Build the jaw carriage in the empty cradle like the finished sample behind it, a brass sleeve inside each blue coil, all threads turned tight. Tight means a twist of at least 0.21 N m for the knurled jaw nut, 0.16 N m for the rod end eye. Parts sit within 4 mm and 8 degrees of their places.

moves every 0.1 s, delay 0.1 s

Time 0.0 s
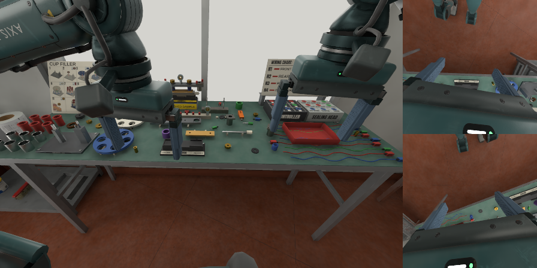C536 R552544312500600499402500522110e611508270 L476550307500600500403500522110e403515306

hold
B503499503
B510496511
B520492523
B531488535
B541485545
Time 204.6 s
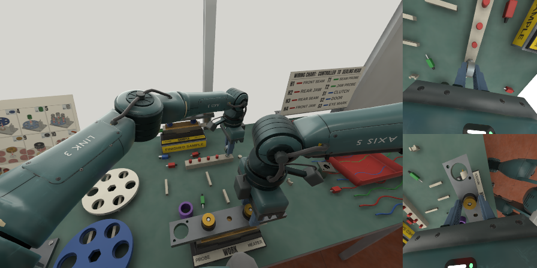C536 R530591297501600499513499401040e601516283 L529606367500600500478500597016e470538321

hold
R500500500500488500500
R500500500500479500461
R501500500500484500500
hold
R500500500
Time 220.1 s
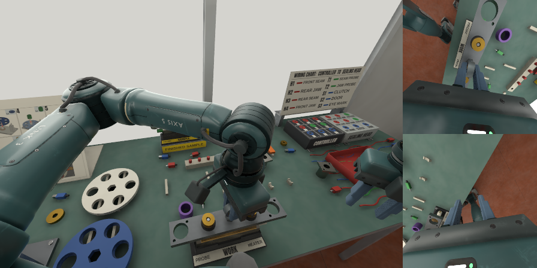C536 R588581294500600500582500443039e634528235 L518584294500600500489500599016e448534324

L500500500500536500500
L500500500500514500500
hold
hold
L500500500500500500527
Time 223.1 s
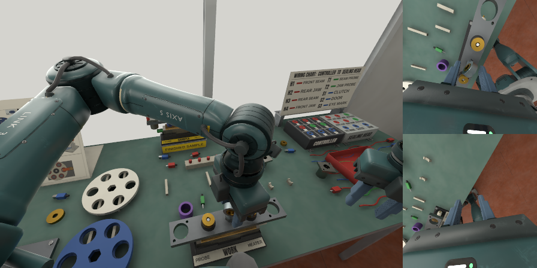C536 R588581295500600500582500443039e634528235 L518584294500600500552500415043e448523323

L500499500500439500500
L500500500500439500500e500487497
L500500500500439500500
L500500500500439500500
L500500500500439500500
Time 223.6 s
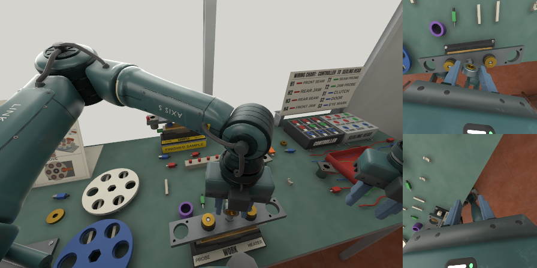C536 R588582295500600500582500443039e634528235 L518584295500600500598500521043e448518321

L500500500500439500500
L500500500500444500460
L500500499500465500460
L500499499500486500461
L500500500
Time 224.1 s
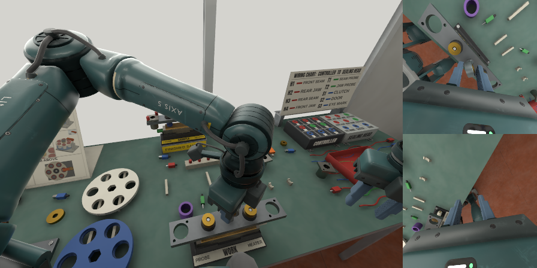C536 R588582294500600500582500443039e634528235 L518584294500600500565500576017e448514320

hold
hold
L500500500500505500500
L500500500500525500500
L499500500500547500500
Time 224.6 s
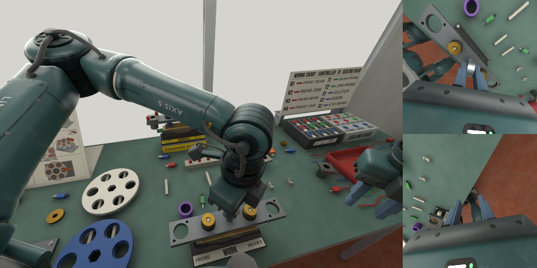C536 R588582294500600500582500443039e634528235 L518584294500600500581500558016e448515321

L500500500500558500500
L500500500500561500500e499509503
L500500500500561500500
L500500501500561500500
L500500501500560500500
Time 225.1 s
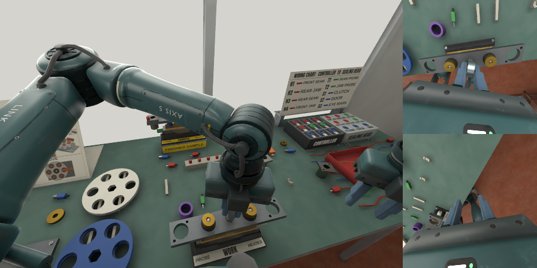C536 R588582295500600500582500443039e634528235 L518584294500600500593500463016e448520322

L500500500500561500500
L500501500500561500500
L501501500500561500500
L501501500500560500500
L501501500500561500500e500505501
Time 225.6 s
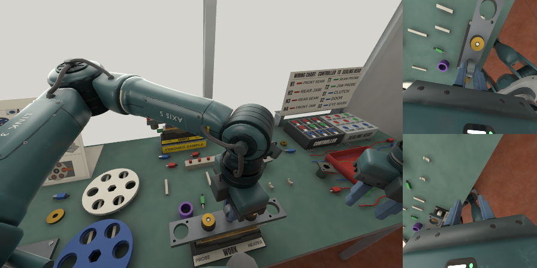C536 R588582294500600500582500443039e634528235 L518585294500600500508500400016e448526323

L501501500500561500500
L501501500500561500500
L501501499500561500500
L501501499500561500500
L501501499500561500500
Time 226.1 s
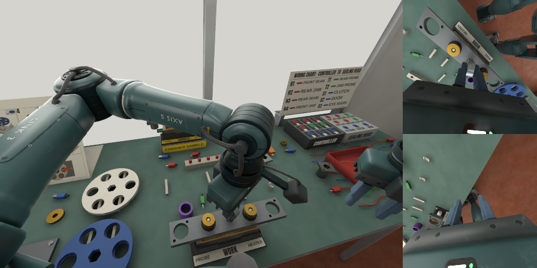C536 R588581294500600500582500443039e634528235 L518584295500600500414500448016e448529324

L500501499500561500500
L500501499500561500500
L500501499500561500500
L500501499500561500500e501502500
L500501499500561500500
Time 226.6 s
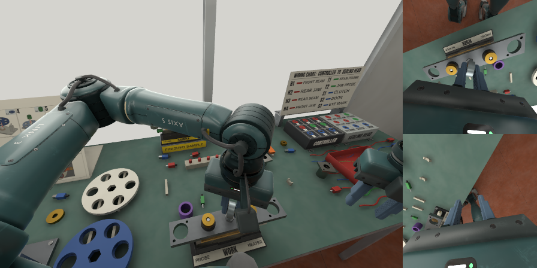C536 R588581294500600500582500443039e634528235 L518584295500600500422500563016e448533324

L499501499500561500500
L499501499500561500500
L499501499500561500500
R499500500 L499501499500558500500
L499501500500536500500
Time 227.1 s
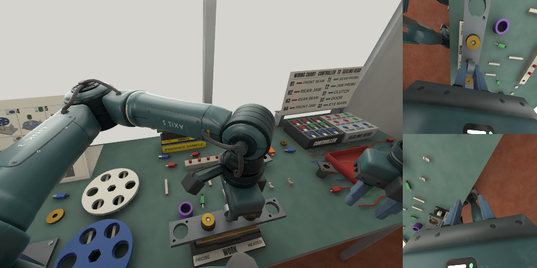C536 R588582295500600500582500443039e634528235 L518585294500600500509500600016e449535324

L499501500500513500500
hold
L499501500500500500500
L499501500500500500527
hold
hold
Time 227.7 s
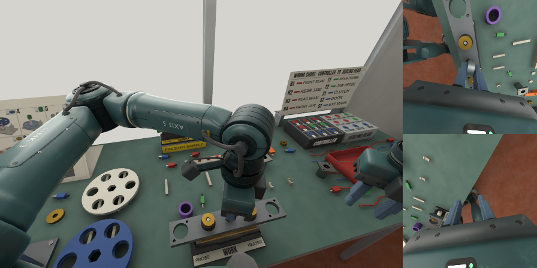C536 R588582295500600500582500443039e634528235 L518585294500600500521500598026e449536324

hold
hold
hold
L500500500500496500500
L500500500500475500500
